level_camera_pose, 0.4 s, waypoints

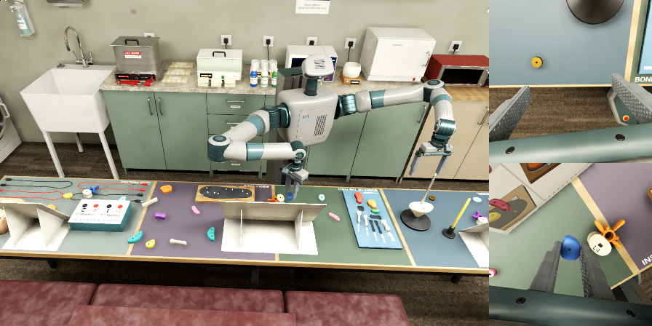R 241 1084 1161, -1 100 0, -68 0 73, 30. L 908 1012 1254, 0 100 0, -99 0 -10, 128. Base. Camera 1178, 1 61 79, 100 -2 0
R560771540499600500432500573030 L727753563500600500401500490128 B500500500

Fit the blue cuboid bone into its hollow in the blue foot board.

R601773540500600500413500549000 L727753564500600500401500490128
